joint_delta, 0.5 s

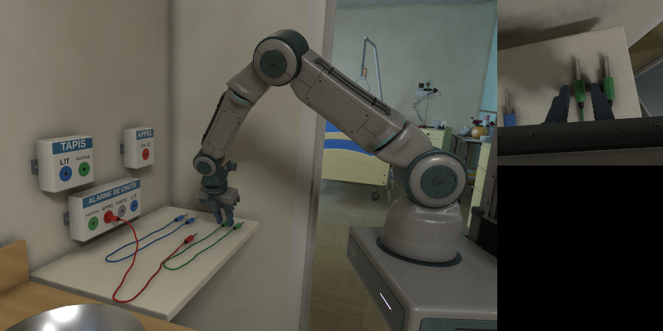R joints 7 50 -27 100 -9 34 99, 483 -322 19, -20 -38 -90, -89 46 0, 28. Torso joints 506. Base. Camera 436 711 408, -2 -98 -20, -100 1 5

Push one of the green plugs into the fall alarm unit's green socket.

R503500503502503494498472 B500500500
